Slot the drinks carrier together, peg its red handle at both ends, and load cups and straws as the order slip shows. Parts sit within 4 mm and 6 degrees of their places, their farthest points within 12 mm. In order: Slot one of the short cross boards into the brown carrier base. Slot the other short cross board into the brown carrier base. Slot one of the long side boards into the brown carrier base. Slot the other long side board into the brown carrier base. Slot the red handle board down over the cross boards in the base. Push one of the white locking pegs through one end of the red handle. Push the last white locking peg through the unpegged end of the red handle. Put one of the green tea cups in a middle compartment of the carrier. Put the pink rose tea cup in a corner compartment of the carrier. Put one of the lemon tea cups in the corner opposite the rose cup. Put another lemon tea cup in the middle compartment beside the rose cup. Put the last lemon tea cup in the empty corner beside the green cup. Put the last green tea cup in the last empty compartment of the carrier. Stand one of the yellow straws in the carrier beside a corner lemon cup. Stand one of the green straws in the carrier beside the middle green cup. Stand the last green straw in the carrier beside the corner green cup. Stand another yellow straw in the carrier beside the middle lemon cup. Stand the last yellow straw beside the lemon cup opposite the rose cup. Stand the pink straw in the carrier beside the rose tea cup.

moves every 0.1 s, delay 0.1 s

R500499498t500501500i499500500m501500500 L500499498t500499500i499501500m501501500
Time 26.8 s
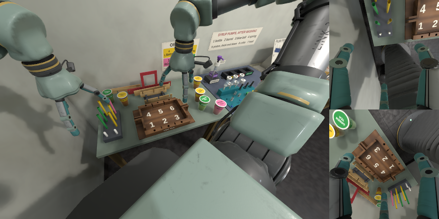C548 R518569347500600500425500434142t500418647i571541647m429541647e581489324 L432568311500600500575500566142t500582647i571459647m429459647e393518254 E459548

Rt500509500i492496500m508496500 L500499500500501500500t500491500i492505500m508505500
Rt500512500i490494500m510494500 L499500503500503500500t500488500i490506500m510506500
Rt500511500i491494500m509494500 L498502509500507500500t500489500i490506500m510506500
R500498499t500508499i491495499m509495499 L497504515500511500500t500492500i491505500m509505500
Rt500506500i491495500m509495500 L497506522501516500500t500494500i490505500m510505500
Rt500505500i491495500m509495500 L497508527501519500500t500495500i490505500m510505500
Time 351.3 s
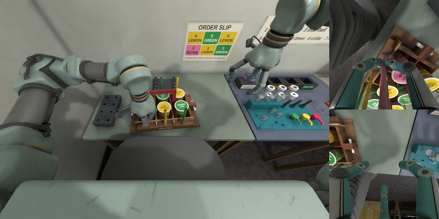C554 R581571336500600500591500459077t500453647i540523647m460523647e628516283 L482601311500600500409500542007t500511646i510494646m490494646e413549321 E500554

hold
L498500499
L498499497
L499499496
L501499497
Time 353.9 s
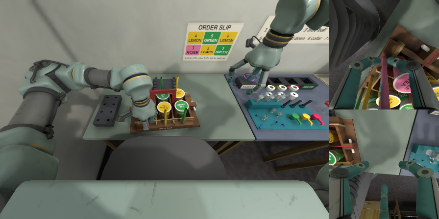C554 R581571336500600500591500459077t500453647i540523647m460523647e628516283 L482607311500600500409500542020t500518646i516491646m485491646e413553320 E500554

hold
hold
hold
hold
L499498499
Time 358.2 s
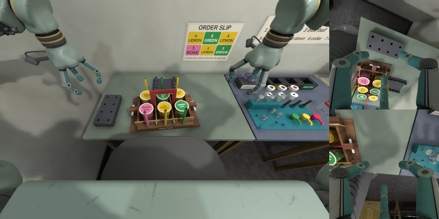C554 R581571336500600500591500459077t500453647i540523647m460523647e628516283 L422571337500600500423500564078t500547646i541477646m459476646e374527287 E500554

hold
hold
hold
hold
hold
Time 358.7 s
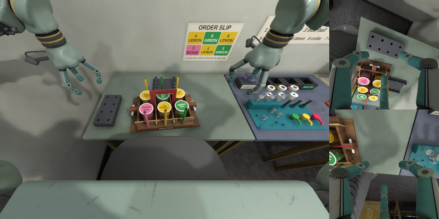C554 R581571336500600500591500459077t500453647i540523647m460523647e628516283 L422571337500600500423500564078t500547646i541477646m459476646e374527287 E500554

done
